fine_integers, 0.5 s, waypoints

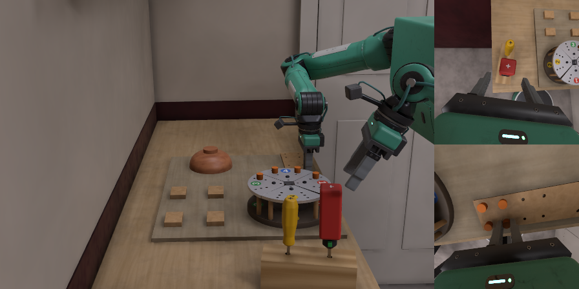R 383 -153 40, 1 0 -100, -6 -100 -1, 17. L 435 414 252, 47 -12 -87, -25 -97 0, 70. Base. Camera 743 1322 635, -5 -95 -32, -100 6 -2
38338,-15254,3956,-31354,940,-114,1665,43491,41439,25217,29578,-3809,7666,6989,0,0,0

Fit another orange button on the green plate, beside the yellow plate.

39410,-13717,10023,-31339,937,-138,0,43488,41423,25227,29582,-3803,7674,7042,-3,1,3
